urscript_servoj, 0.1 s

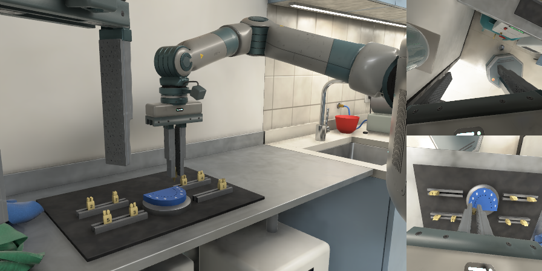R joints 109 24 -110 103 -75 75 -71, 581 -75 90, 0 0 -100, 57 82 0, 12. L joints -5 127 12 118 125 -78 30, 430 436 253, 0 0 -100, 0 -100 0, 128. Torso joints 691. Base. Camera 233 643 336, 35 -92 -19, -93 -36 0
servoj([1.9032, 0.4104, -1.9118, 1.7908, -1.3128, 1.3140, -1.2454]) # right
rq_move(230) # right
servoj([-0.0833, 2.2097, 0.2147, 2.0641, 2.1855, -1.3639, 0.5272]) # left
rq_move(0) # left
set_torso([0.691])
set_base([0.000, 0.000, 0.0000])

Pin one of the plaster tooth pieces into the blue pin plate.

servoj([1.8952, 0.4080, -1.9151, 1.7856, -1.3189, 1.3105, -1.2475]) # right
rq_move(242) # right
set_base([0.000, 0.000, 0.0004])
